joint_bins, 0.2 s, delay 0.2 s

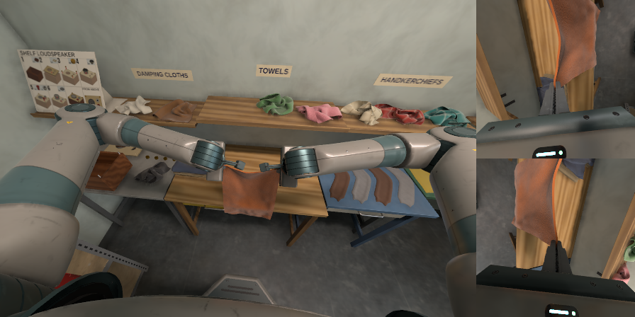R joints 83 35 -100 134 42 -92 12, 556 -124 1090, 56 0 -83, 83 0 56, 3. L joints 84 33 -101 134 43 -92 14, 555 116 1091, 56 1 -83, -83 -1 -56, 3. Torso joints 884. Base. Camera 135 8 1607, 67 7 -74, 10 -100 0

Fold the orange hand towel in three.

123 127 126 113 118 140 122 1 122 127 126 114 117 140 121 0 128 128 128 128
